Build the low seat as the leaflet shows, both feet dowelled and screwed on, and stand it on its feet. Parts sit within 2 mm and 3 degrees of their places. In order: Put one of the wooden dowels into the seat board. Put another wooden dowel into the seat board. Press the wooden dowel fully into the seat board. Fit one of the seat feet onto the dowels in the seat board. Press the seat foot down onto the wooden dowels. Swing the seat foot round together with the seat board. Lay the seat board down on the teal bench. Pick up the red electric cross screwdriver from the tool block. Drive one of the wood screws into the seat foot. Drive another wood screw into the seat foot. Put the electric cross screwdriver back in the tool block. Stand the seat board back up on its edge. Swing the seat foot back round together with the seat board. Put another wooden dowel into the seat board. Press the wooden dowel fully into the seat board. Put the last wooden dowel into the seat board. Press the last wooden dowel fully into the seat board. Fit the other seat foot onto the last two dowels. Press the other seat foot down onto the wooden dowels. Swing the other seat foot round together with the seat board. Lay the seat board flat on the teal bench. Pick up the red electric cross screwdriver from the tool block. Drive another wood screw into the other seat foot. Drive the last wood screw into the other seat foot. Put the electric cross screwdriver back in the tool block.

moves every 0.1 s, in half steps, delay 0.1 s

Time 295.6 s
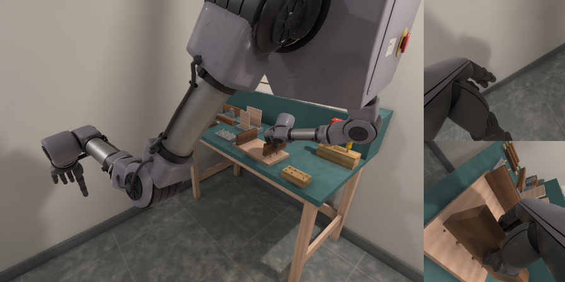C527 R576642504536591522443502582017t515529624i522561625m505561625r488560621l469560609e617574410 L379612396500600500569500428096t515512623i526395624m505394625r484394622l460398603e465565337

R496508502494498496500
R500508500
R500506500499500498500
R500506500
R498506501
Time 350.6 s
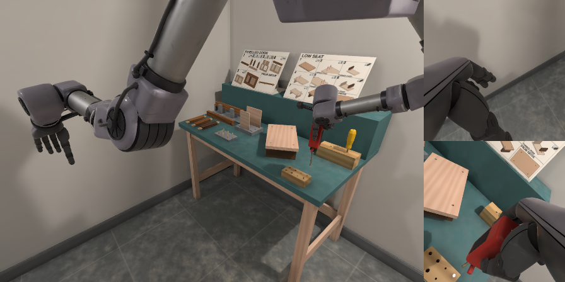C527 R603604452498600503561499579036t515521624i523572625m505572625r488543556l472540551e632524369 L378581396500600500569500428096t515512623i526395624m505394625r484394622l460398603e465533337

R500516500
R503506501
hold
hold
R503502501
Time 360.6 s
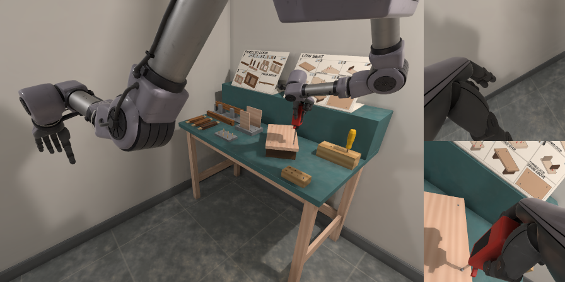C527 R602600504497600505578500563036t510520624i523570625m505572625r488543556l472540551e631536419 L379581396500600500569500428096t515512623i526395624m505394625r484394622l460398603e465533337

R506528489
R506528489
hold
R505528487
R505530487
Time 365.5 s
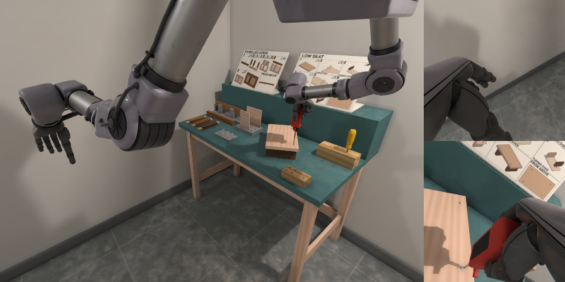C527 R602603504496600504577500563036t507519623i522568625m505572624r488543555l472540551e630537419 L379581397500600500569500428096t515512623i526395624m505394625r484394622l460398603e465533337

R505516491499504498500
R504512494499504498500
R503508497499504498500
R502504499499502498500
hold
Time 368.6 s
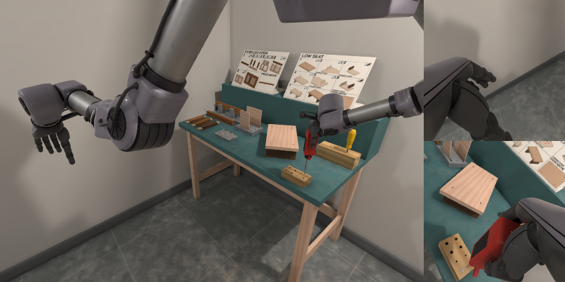C527 R596608447492600503538501593036t508520624i523569625m505573625r488543556l472540551e632521364 L379581396500600500569500428096t515512623i526395624m505394625r484394622l460398603e465533337

R499510498
R499508498
R498506501
R498506501
R500506500
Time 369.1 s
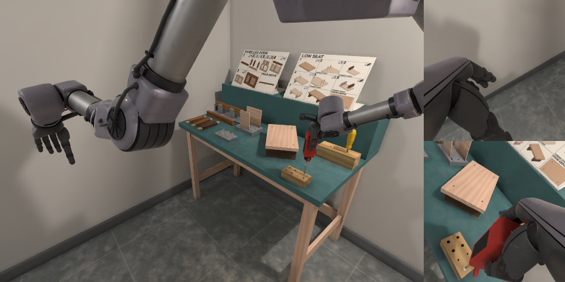C527 R596610446490600502538502593036t508520623i523569625m505573625r488543556l472540551e632522364 L379581396500600500569500428096t515512623i526395624m505394625r484394622l460398603e465533337

R500504500
R500504500
R500504500
R502506499
R502508499
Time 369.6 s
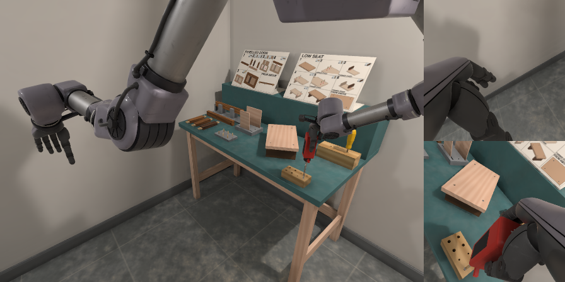C527 R595612446490600502538502593036t508520623i522569625m505573625r488543556l472540551e631522365 L379581396500600500569500428096t515512623i526395624m505394625r484394622l460398603e465533337

hold
hold
hold
hold
hold
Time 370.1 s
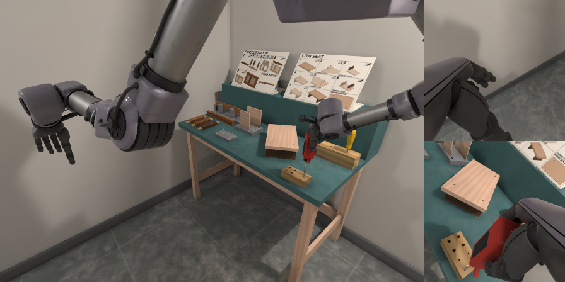C527 R595612447490600502538502593036t507520623i522569625m505573625r488543556l472540551e631523365 L379581396500600500569500428096t515512623i526395624m505394625r484394622l460398603e465533337

hold
R501494497
R501484497
R500474500
R499466503
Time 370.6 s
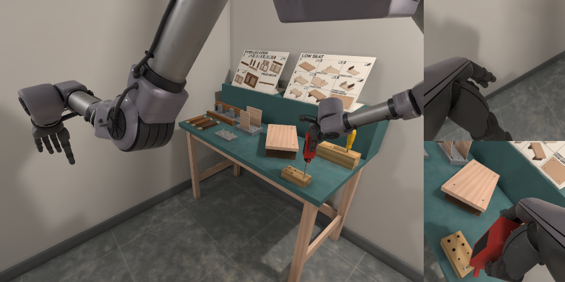C527 R596611446490600502538502593036t507520623i522569625m505573625r488543556l472540551e632522365 L378581396500600500569500428096t515512623i526395624m505394625r484394622l460398603e465533337

R500464500
R500462500
R500458500
R499452503
R497450512
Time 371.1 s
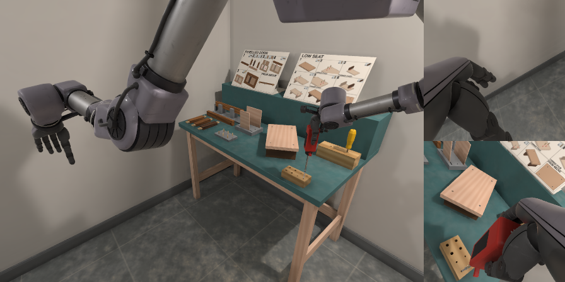C527 R595602446490600502538502593036t507520623i522569625m505573625r488543556l472540551e633519362 L378581396500600500569500428096t515512623i526395624m505394625r484394622l460398603e465533337

R491448528
R478458563
R468472589
R465480606
R464482604
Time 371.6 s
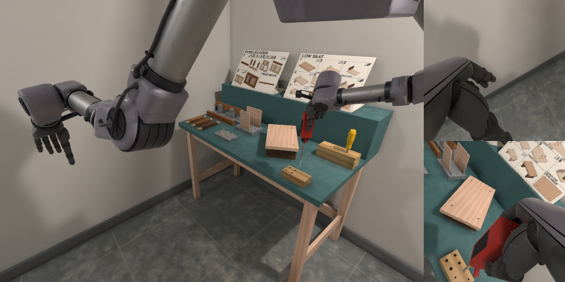C527 R592592458490599502538502593036t507520623i522569625m505573625r488543556l472540551e634524370 L379581396500600500569500428096t515512623i526395624m505394625r484394622l460398603e465533337

R463482607
R463482607
R466482608500500500500
R466482604
R463480607
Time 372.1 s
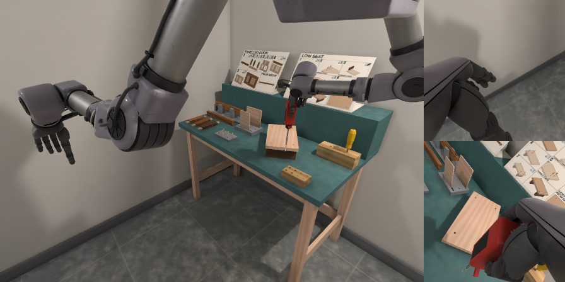C527 R583588484490599502538502593036t507520623i522569625m505573625r488543556l472540551e632535398 L378581396500600500569500428096t515512623i526395624m505394625r484394622l460398603e465533337

R463482607
R466488599
R471498586
R482512552
R496522520
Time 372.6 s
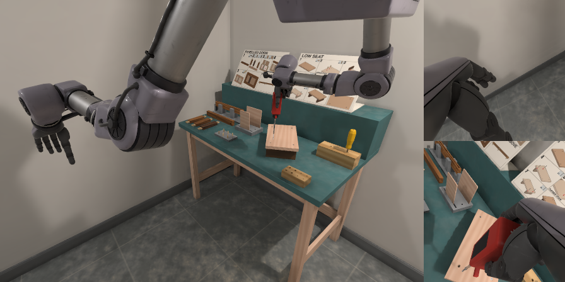C527 R574585510490599501538502593036t507520623i522569625m505573625r488543556l472540551e621540422 L378581396500600500569500428096t515512623i526395624m505394625r484394622l460398603e465533337

R500518500
R501506497
hold
hold
R499502498
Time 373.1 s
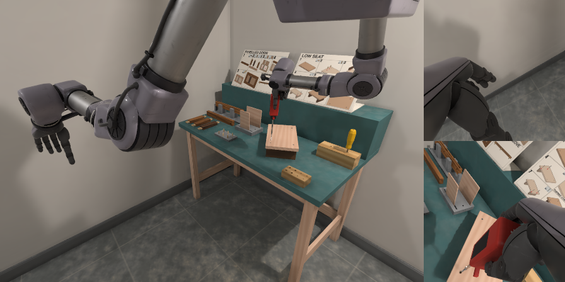C527 R574588513490599502538502593036t507520623i522569625m505573625r488543556l472540551e619540423 L379581396500600500569500428096t515512623i526395624m505394625r484394622l460398603e465533337

R499506498
R499510498
R499510498503500501500
R499510498
R499512498
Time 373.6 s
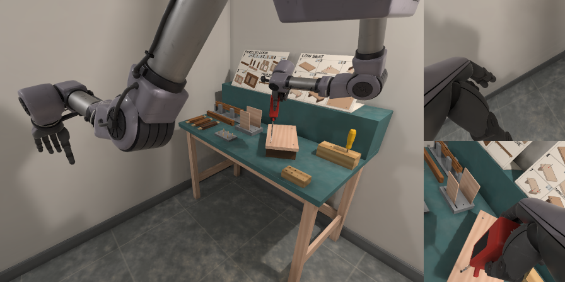C527 R573590512490599502538502593036t507520623i522569625m505573625r488543556l472540551e618541422 L378581396500600500569500428096t515512623i526395624m505394625r484394622l460398603e465533337

R500512500
R501512502
R501512502
R500512500
R500512500
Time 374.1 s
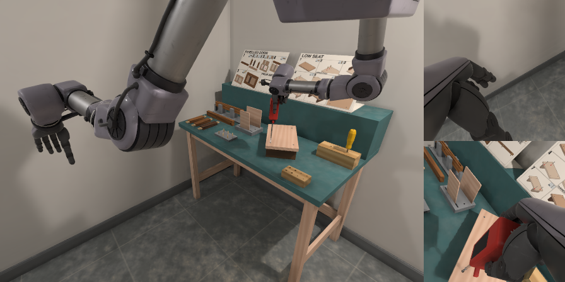C527 R573594512490599503537501593036t507520623i522569625m505573625r488543556l472540551e617541421 L379581396500600500569500428096t515512623i526395624m505394625r484394622l460398603e465533337

R500512500
R501510502
R500508500
R500508500
R499512498
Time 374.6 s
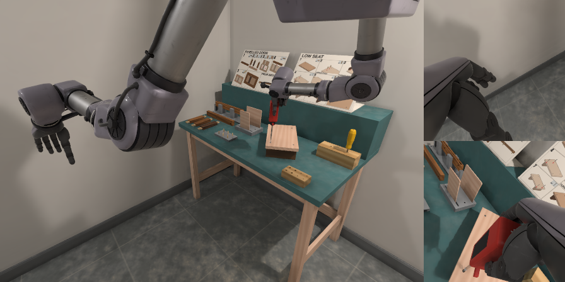C527 R573597512490599503537501593036t507520623i522569625m505573625r488543556l472540551e617542421 L379581396500600500569500428096t515512623i526395624m505394625r484394622l460398603e465533337

R499514498
R500516496
R502516495
hold
hold
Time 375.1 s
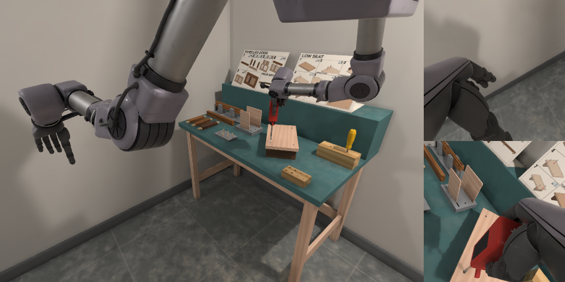C527 R573597513489599503537501593035t506520623i522569625m505573625r488543556l472540551e616542421 L379581396500600500569500428096t515512623i526395624m505394625r484394622l460398603e465533337

hold
R502516495
R502518495
hold
R503518492t509533490m500482493
